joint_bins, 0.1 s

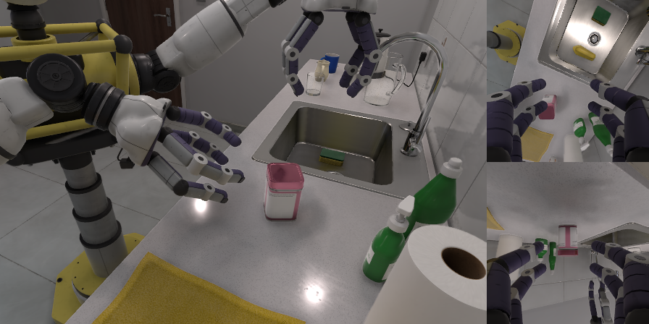R joints 91 11 -73 109 -122 59 133, 645 283 1043, 42 75 -51, -87 49 -1, 108, tips 30 -67 234, 29 67 235, -29 67 235, -29 -67 235. L joints -27 130 50 85 -56 106 85, 619 566 1176, 0 1 -100, 51 86 1, 101, tips 30 63 235, 29 -63 234, -29 -63 234, -29 64 235. Torso joints 450. Camera 1092 34 1397, -69 46 -56, 53 85 4

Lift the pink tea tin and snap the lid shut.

done
